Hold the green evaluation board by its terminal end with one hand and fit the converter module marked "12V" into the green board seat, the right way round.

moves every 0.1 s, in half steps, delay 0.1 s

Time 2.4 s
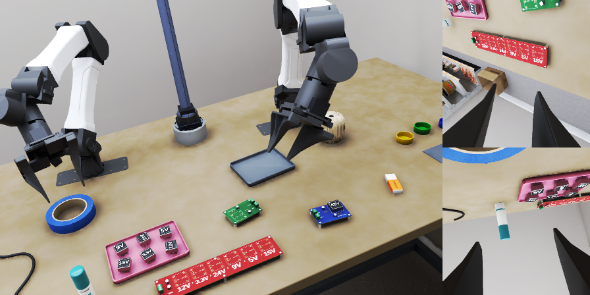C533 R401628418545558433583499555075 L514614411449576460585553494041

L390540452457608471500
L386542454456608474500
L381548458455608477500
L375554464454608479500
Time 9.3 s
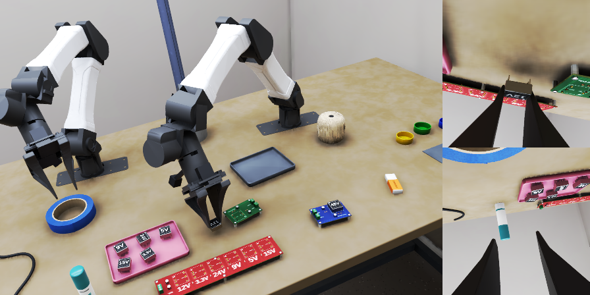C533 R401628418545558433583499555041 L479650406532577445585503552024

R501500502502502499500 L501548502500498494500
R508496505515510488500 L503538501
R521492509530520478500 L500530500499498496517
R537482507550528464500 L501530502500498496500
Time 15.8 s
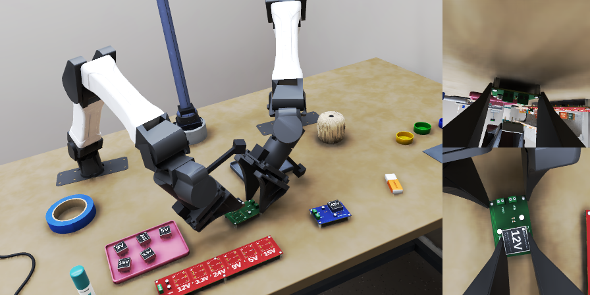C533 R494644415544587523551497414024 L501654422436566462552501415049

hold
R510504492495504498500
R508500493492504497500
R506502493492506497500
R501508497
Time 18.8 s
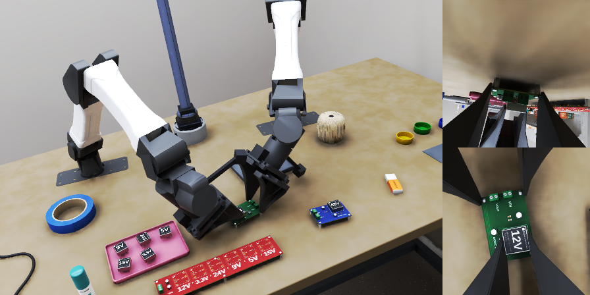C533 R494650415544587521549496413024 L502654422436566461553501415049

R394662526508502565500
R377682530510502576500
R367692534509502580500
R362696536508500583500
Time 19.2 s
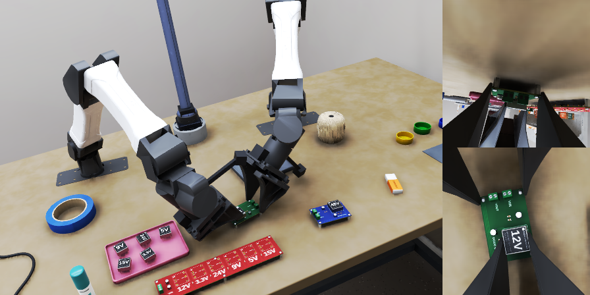C533 R493652415543588521549497413024 L502654422436566461553501415049

R362694536508500583500
R365684534507500581500
R392656524506502566500
R418626516505502552500
R444590511503502535500
R469556503502502521500
R485524501501500508500
R502494499500500496500 L501504504502500499500
R515462494497498486500 L509526524513498495500
R528432489493498477500 L518548542524494489500
R530426489493498475500 L520554546525494488500
R532422488492496473500 L520554548
hold
R532424488
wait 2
R516460492495498487500 L511524524513498495500
R505488496499500496512 L503502503502500499500
R502494495499500498500 L502496499498500501500
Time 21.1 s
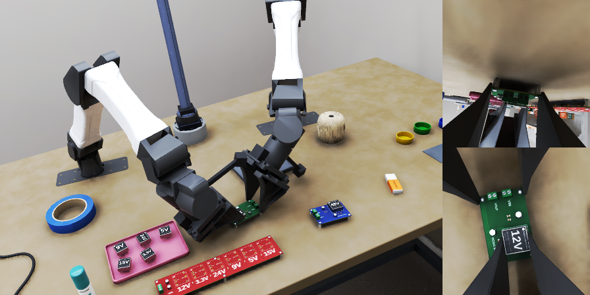C533 R494651414545587521549496413028 L502654422436566461553502415049

R500496496
hold
L500498500
hold
R500490496
R493468498499498498500
R483444500501496497500 L502498499499500498519
R470418494501494497500
R461394483498494494500
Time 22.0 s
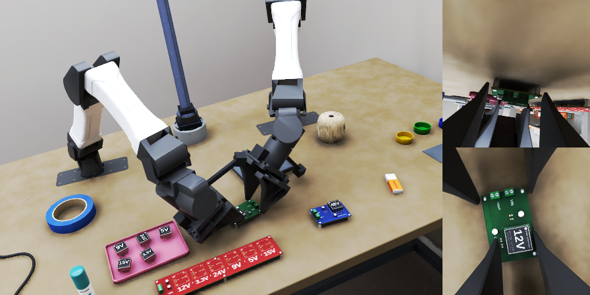C533 R493651415544587523549498413036 L502654422436566461553501415066

R456376468495496491500
R451374461491498488500 L503496501
R450388465 L507482508502502499500
R453408473495500491500 L512464515504504500500
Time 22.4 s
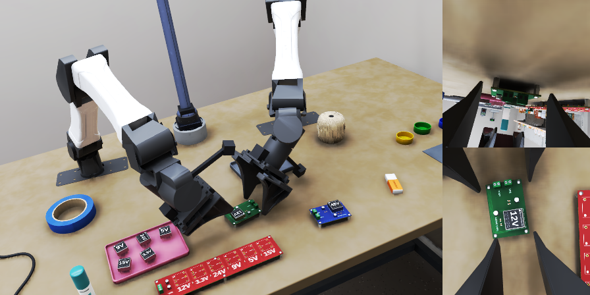C533 R487640410545587521549495413036 L502654422436566461553501415068

R463428482 L521442522503506501500
R473442491497500493500 L529416521
R485450495497498493500 L542396516493506503500
R493454498 L550394517489504504500
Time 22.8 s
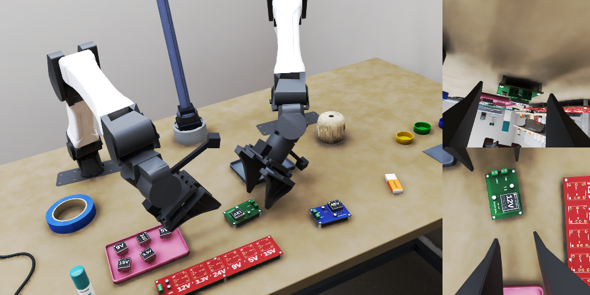C533 R482634407545587520548495413036 L505650425436568464553504415068

L548410520491504504500
L544430526493502503500
L530448523
L517458517
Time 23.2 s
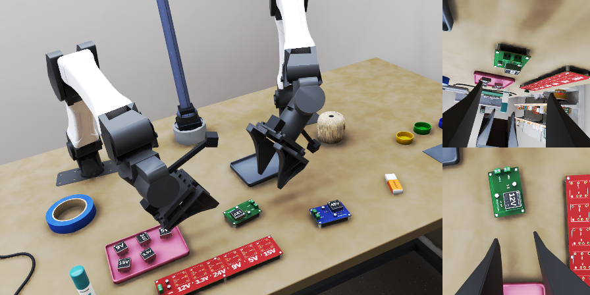C533 R481634407544587521549496413036 L512639426436566459554500416068

L508464510496504501500
hold
hold
hold
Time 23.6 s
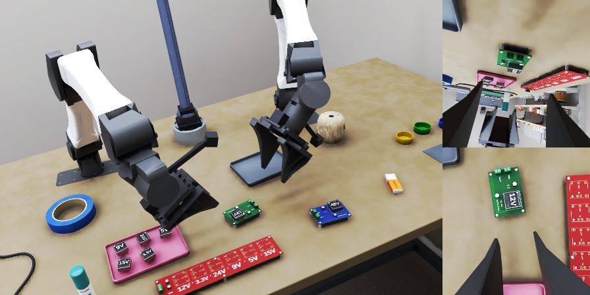C533 R481634407544587521549496413036 L514637428436566461553501415068

L500474496493502503500
hold
hold
L500474494
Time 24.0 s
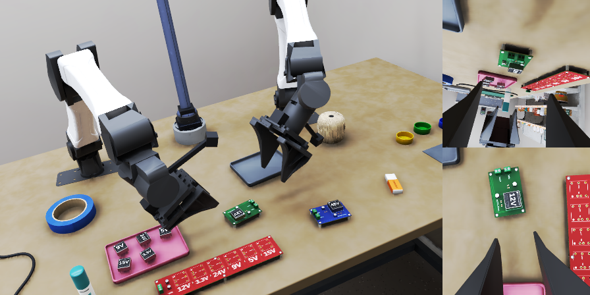C533 R481634407544587521549496413036 L514637429436566461553501415068

L500474494
hold
hold
hold
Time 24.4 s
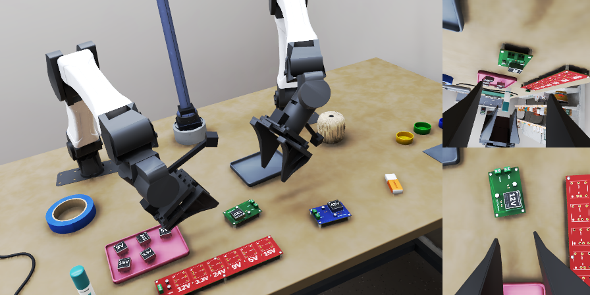C533 R481634407544587521549496413036 L514637428436566461553501415068

done
